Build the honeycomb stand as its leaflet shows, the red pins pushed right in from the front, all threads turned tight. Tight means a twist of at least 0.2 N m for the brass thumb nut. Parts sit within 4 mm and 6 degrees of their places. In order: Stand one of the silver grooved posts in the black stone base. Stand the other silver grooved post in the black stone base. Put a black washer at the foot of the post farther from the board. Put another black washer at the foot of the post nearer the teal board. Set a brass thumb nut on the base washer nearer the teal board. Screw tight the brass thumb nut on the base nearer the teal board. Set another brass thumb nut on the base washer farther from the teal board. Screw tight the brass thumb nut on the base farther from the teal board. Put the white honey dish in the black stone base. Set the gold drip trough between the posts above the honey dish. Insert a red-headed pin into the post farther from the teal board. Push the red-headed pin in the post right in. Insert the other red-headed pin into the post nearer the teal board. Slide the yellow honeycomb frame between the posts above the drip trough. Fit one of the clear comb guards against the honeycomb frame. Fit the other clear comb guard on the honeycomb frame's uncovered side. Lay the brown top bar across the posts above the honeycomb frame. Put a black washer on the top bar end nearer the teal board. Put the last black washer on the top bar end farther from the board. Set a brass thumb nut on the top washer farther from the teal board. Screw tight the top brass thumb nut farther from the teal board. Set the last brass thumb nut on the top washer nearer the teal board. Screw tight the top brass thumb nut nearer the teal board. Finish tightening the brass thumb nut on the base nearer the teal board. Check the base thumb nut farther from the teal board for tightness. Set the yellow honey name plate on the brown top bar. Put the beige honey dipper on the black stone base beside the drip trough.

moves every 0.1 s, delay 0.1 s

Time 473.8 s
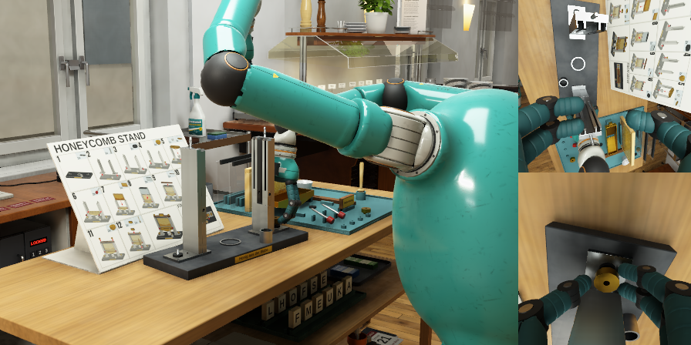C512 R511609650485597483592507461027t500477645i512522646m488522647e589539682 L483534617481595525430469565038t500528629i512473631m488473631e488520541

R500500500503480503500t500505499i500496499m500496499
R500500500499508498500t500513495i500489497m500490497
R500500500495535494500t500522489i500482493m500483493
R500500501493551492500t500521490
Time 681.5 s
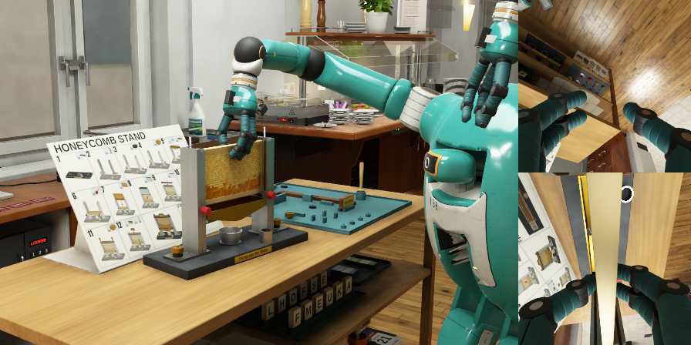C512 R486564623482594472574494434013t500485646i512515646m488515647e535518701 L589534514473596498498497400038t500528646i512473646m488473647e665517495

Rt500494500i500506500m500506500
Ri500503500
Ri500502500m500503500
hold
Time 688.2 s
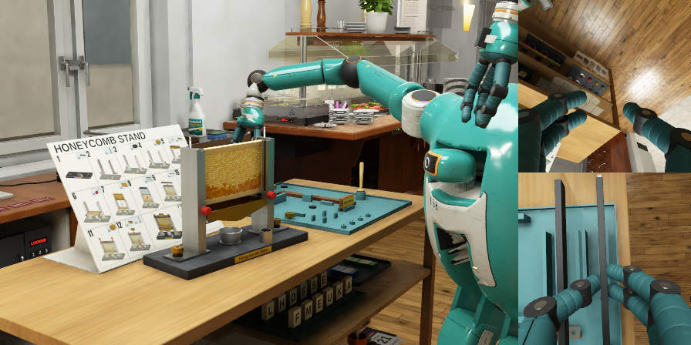C512 R488588749479593470418500557002t500490645i512509646m488508646e572526746 L589534514473596498498497400038t500528646i512473646m488473647e665517495

Rt500525485i500480490m500480490
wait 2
R500488500
R500475500
R500463500500501501500
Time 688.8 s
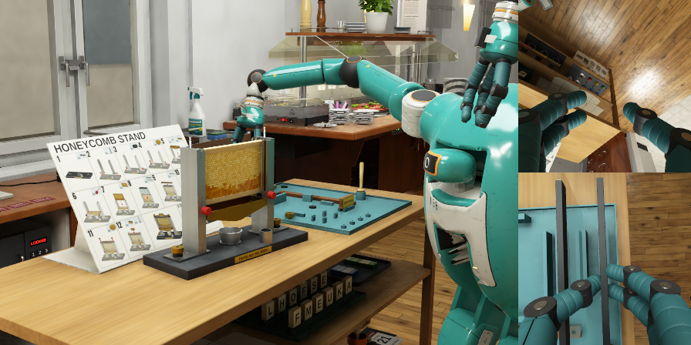C512 R488586749479593470418500557001t500490645i512508646m488508646e572526746 L588534514473596498498497400038t500528646i512473646m488473647e665517495

R500454500
R500449500500501500500
R499448497500502500500
R498450489
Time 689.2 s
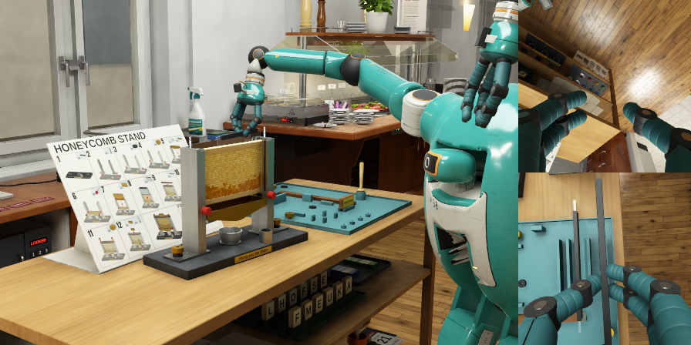C512 R489567749478593470419499558001t500491644i512508646m488508646e572524746 L589533514473596498498497400038t500528646i512473646m488473647e665517495

R498453480501501501500
R497463467501502501500
R496474457
R495482451500501500500
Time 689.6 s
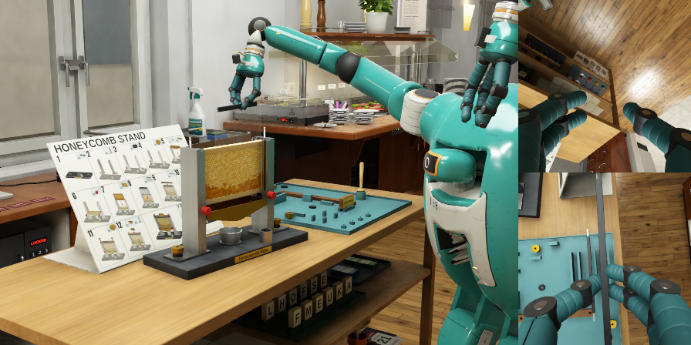C512 R488546738476593472421498561001t500491644i512509646m488508646e568523743 L589534514473596498498497400038t500528646i512473646m488473647e665517495

R495486449500501501500
R496487449500501501500
R496486449500501501500
R495486449
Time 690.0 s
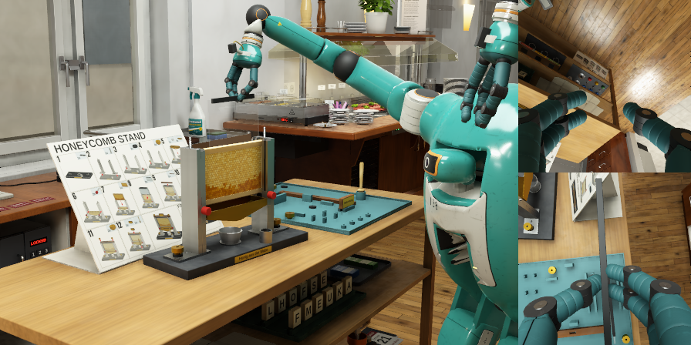C512 R486539715475593473422497562001t500491644i512509646m488508646e564522740 L589534514473596498498497400038t500528646i512473646m488473647e665517495

R495487448499501501500e484495486
R496487449499502501500e482493484
R496486449500502501500e481494481
R496487449e478493477
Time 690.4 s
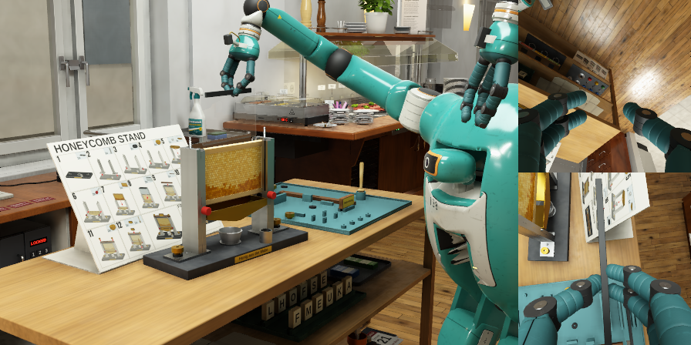C512 R484534695473592473423496563001t500491644i512509646m488508646e558520735 L589534514473596498498497400038t500528646i512473646m488473647e665517495

R496487449500501500500e478492474
R496486449499501501500
R495487449500501501500
R495486449500501501500
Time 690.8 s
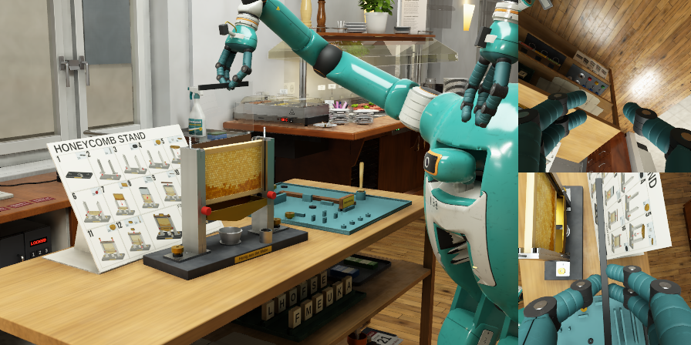C512 R482528670472592474424496565001t500491644i512509646m488508646e546516720 L589534514473596498498497400038t500528646i512473646m488473647e665517495

R496487448500501501500
R496487449500502501500
R496486450t500524487i500479489
R496487451500501501500
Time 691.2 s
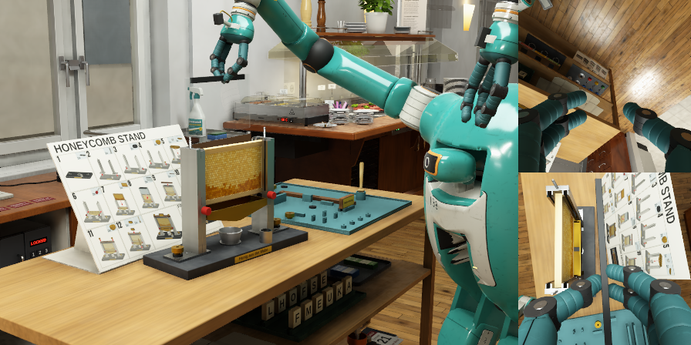C512 R480522647471592475426495567001t500491644i512509646m488508646e539511702 L589534514473596498498497400038t500528646i512473646m488473647e665517495

R497488454500501501500
R497491465
R498494477
R499496489
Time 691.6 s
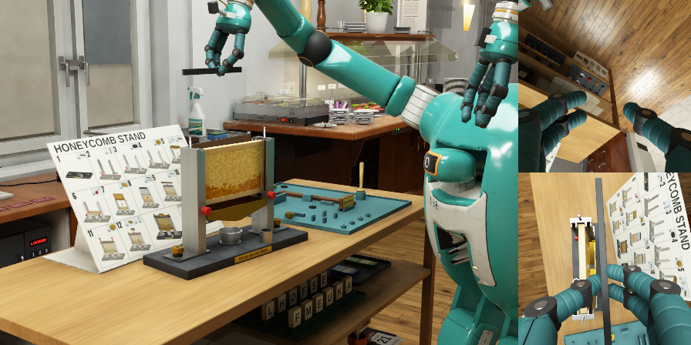C512 R479517629471592475426495567001t500490645i512508646m488508646e537508687 L589534514473596498498497400038t500528646i512473646m488473647e665517495

hold
hold
hold
R507503495498501502500
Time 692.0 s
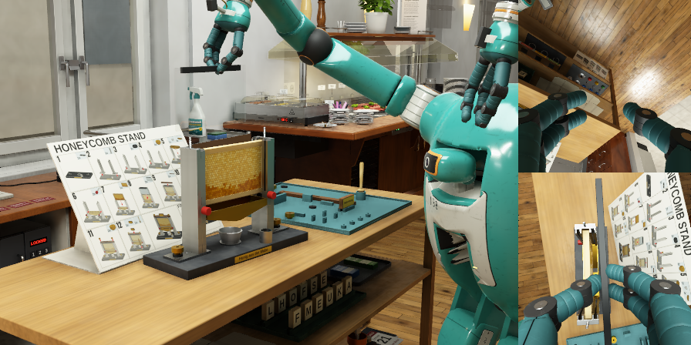C512 R479517628470592475426494567001t500491645i512508646m488508646e537507686 L589534514473596498498497400038t500528646i512473646m488473647e665517495

R513506491497502502500e501502514
R510509494
R504511498
R500509499
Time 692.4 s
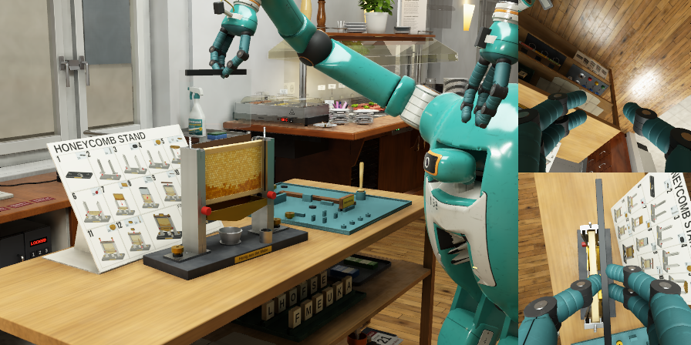C512 R482520625468591473428495569001t500490645i512508646m488508646e536509691 L589534514473596498498497400038t500528646i512473646m488473647e665517495

R500504499
hold
hold
hold
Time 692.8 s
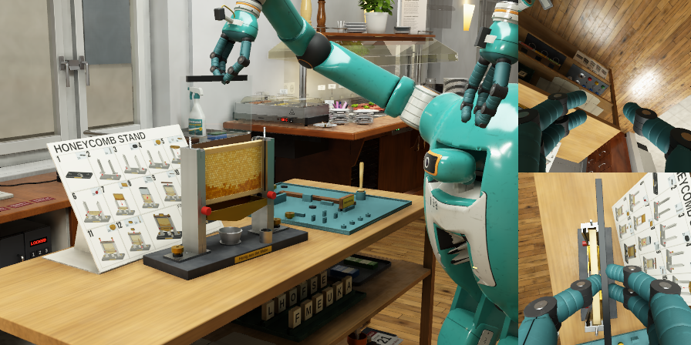C512 R483522625469591473428495569001t500490645i512508646m488508646e536510691 L589534514473596498498497400038t500528646i512473646m488473647e665517495

hold
R499500500502501504500
R499500500503502507500
R501501501501501506500
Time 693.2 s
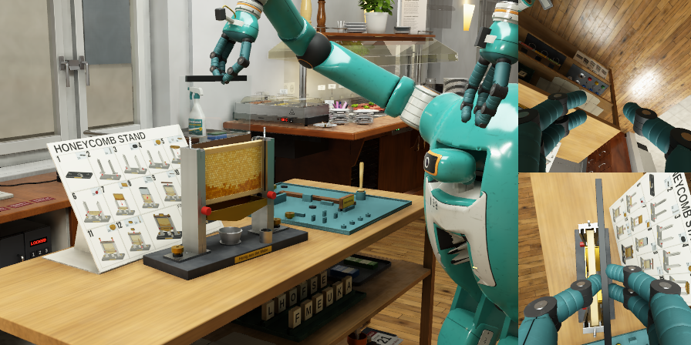C512 R482522625463590476429490570001t500491645i512508646m488508646e537510692 L589534514473596498498497400038t500528646i512473646m488473647e665517495

R502502502499500503500
R502504502
R500505501
R500505500500500501500
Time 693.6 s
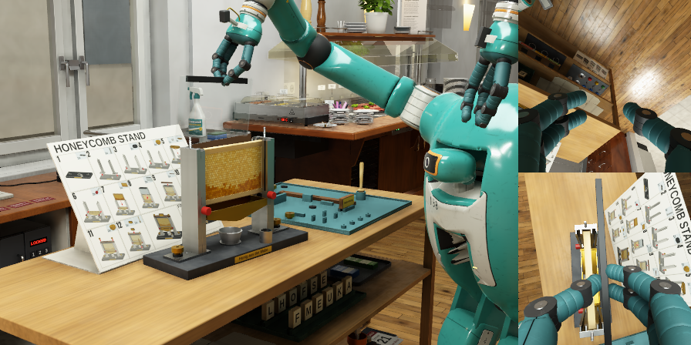C512 R482524626461589476429488570001t500491645i512508646m488508646e537511695 L589534514473596498498497400038t500528646i512473646m488473647e665517495

R501504500
R502503502
R502501503
R502500502500500499500
